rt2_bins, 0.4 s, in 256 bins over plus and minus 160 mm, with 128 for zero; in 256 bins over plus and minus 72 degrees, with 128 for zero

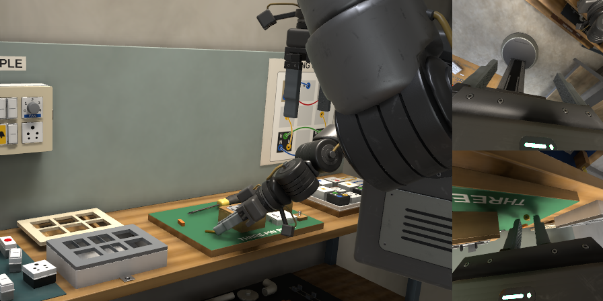R 584 -232 899, 73 24 -64, -32 95 -1, 24. L 313 -48 1227, 0 0 -100, 0 -100 0, 110. Camera -69 762 1344, 54 -81 -22, -82 -56 7

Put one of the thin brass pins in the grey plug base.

0 128 128 126 128 128 128 200 128 128 128 128 128 128 0
